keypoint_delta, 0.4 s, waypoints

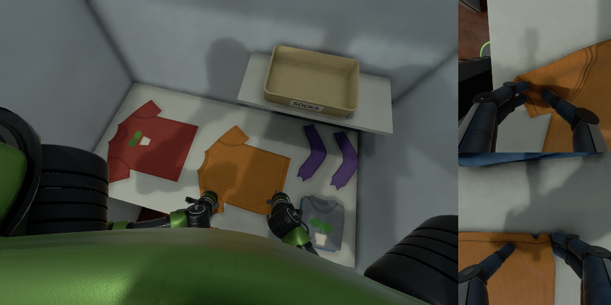R 185 873 119, 0 100 1, -26 1 -96, 58, tips 0 -40 145, 12 35 147, -12 35 147. L -77 871 124, 0 100 0, 26 0 97, 19, tips 0 18 145, 12 -17 146, -12 -18 146. Base. Camera 891, 0 92 40, 100 0 0

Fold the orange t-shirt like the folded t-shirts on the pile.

R500501499496500489502500511t500508499i500493499m500494499 L500500500501500505499500496t500500500i500500500m500500500 B500500500
